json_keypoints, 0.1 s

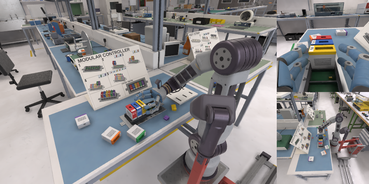R 601 165 61, 1 98 -20, 100 -1 -1, 72, tips 19 -44 146, 18 43 146, -18 43 146, -18 -44 146. Base. Camera 137 493 520, 69 -46 -55, -57 -82 -4
{"arm": {"points": [600.8, 47.2, 85.4, 555.6, 165.1, 61.8, 647.2, 164.4, 60.9], "thumb": [18.8, -44.2, 146.4], "index": [18.4, 43.3, 146.0], "middle": [-18.4, 43.5, 146.1], "ring": [-18.4, -44.3, 146.2]}, "base": [0.0, 0.0, 0.000]}

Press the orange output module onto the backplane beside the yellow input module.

{"arm": {"points": [601.0, 50.4, 120.5, 553.5, 166.9, 95.1, 645.0, 168.3, 94.9], "thumb": [18.7, -43.8, 146.9], "index": [18.4, 43.7, 146.0], "middle": [-18.4, 43.8, 146.1]}, "base": [0.0, 0.1, 0.000]}
